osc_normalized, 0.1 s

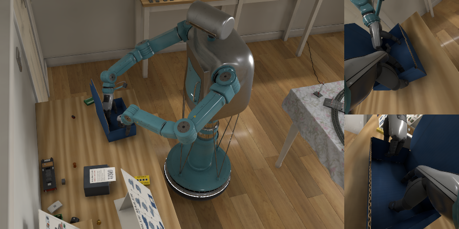R 566 -33 16, -18 11 -98, 54 84 0, 46, tips 17 5 124, 16 88 125, 6 43 73. L 524 105 39, -2 11 -99, -37 92 11, 6, tips 12 -29 124, 20 -58 121, 6 -42 75. Base. Camera 743 1349 1453, -25 -66 -71, -96 29 7

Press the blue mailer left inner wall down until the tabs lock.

[0.000, 0.000, 0.000, 0.000, 0.000, 0.000, 0.08, 0.000, 0.000, 0.000, 0.000, 0.000, 0.000, 0.000, 0.000, 0.000, 0.000, 0.000, 0.000, 0.000, 0.000, 0.000, 1.00, 0.000, 0.000, 0.000, 0.002, 0.016, -0.011, 0.000, 0.000, 0.000, 0.000, 0.000, 0.000]
